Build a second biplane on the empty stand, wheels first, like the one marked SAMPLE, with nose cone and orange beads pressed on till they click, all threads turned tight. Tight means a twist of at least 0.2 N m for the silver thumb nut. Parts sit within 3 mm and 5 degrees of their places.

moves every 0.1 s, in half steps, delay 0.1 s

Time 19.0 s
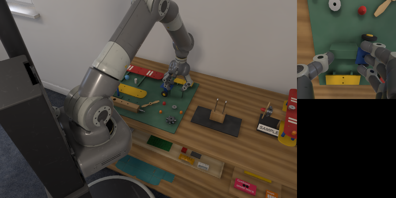C542 R538697498496600503410495543065t500462674i530537677m500550677r470537677e502560436

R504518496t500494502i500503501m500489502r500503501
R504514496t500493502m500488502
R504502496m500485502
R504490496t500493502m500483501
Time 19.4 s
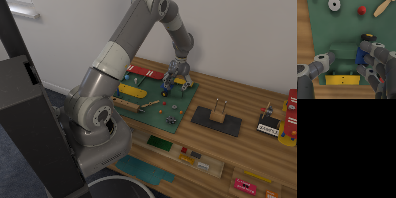C542 R538697498496600503410495543064t500462675i530537678m500549678r470537678e502560436

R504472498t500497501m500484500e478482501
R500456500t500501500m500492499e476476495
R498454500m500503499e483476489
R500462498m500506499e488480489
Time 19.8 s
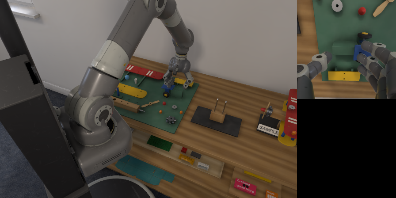C542 R538691497498600502410497543053t500456677i530539678m500533679r470539678e498556435

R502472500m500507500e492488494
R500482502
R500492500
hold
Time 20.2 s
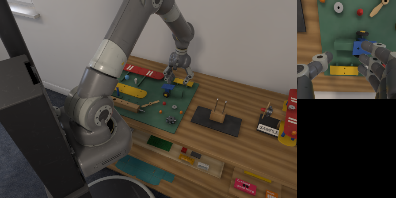C542 R538685497498600501410498543058t500458676i530539678m500539678r470539678e496553433

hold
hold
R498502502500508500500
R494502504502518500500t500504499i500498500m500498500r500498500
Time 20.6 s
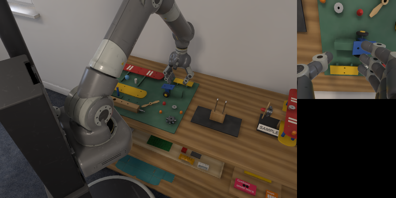C542 R538685497498600501410498543058t500458676i530539678m500539678r470539678e496553433

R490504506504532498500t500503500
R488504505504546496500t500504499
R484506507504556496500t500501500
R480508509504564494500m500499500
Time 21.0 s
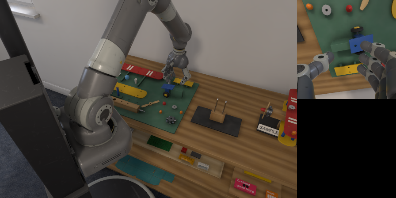C542 R536686499501600504427498568054t500461676i530537678m500538678r470537678e493552434

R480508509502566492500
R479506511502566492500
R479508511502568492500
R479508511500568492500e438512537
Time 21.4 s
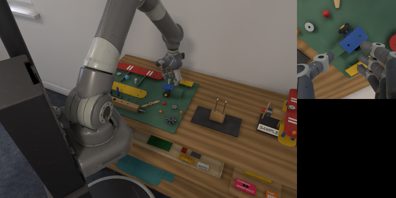C542 R532687501507600504463499593053t500461676i530537678m500537678r470537678e483552439

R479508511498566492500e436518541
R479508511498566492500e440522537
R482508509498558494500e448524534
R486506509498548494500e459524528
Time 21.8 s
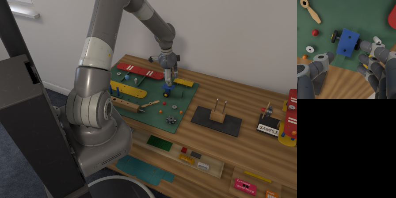C542 R528689503514599499515499599053t500461676i530537678m500537678r470537678e470555447

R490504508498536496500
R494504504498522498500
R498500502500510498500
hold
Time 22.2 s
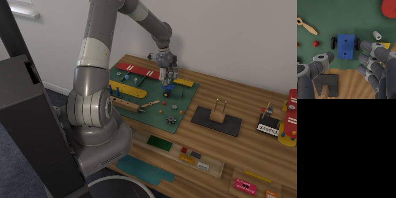C542 R525690505516598493543499590053t500461676i530537678m500537678r470537678e464559452

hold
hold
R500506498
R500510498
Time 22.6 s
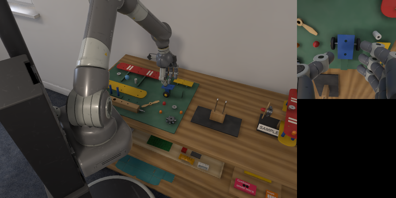C542 R525690505516598493544499590053t500461676i530537678m500537678r470537678e463559452

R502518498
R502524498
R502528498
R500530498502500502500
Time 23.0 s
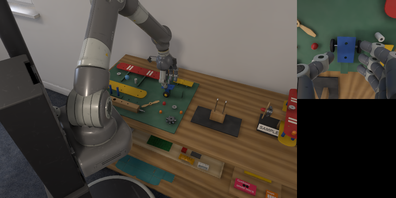C542 R525694504516598493544499590053t500461676i530537678m500537678r470537678e464561453

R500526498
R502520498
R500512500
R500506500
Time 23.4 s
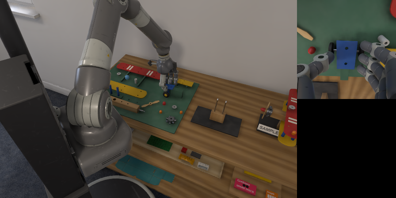C542 R526700504515599494544499590053t500461676i530537678m500537678r470537678e466564455

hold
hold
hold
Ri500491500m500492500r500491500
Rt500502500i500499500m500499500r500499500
